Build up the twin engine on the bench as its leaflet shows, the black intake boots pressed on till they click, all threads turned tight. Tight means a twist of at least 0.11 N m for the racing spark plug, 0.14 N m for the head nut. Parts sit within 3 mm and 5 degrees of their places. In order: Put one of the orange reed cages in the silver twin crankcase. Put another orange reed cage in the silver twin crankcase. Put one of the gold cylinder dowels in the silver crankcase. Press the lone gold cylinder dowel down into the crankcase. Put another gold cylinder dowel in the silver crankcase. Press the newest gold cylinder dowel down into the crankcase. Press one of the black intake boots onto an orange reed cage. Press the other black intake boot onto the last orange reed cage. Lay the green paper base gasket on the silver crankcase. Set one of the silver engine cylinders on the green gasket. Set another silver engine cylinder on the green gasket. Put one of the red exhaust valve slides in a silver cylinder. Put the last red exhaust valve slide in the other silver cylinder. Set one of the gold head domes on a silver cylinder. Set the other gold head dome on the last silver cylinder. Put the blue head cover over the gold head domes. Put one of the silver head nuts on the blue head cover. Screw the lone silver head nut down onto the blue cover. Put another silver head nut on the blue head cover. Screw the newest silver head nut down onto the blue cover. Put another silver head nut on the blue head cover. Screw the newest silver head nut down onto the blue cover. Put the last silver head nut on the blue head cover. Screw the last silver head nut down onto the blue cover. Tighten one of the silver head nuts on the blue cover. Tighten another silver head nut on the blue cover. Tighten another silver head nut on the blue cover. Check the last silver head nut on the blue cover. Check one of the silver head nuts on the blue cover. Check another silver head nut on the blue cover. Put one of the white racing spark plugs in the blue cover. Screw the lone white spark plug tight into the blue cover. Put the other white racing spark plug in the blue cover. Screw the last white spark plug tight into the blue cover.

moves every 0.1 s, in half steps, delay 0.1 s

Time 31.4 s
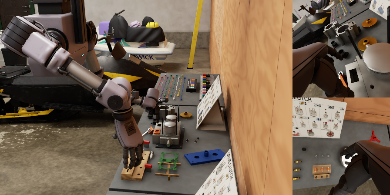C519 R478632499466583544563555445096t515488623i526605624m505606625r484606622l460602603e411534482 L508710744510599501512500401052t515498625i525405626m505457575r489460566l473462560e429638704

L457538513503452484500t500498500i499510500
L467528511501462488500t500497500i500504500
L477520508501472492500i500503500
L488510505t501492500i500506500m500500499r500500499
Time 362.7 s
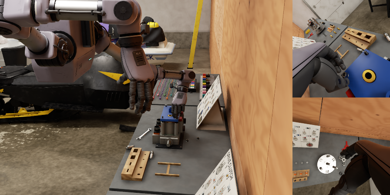C519 R487574469464589529562546436096t515488623i526605624m505606625r484606622l460602603e408516464 L537686703500600500540500592023t515474625i522436625m505435625r489460566l473462559e485611689

L498466498500482500500t500498500
L500482498t500498500
hold
hold
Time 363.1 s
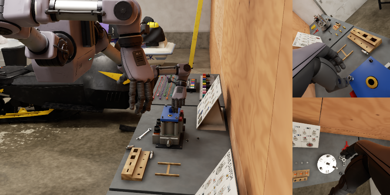C519 R486574470464589529562546436096t515488623i526605624m505606625r484606622l460602603e408516464 L537679703500600500531500595023t515473625i522435625m505434625r489460566l473462559e476614695

hold
B501502500
B503507500
B507517500
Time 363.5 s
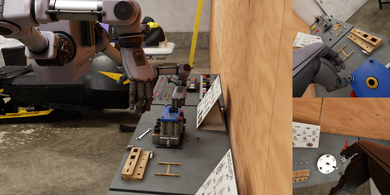C519 R487574470464589529562546436096t515488623i526605624m505606625r484606622l460602603e408516465 L537679703500600500531500595022t515472625i522435625m505434625r489460566l473462559e477614696

B512527499
B517536499
B521544499
B524551499
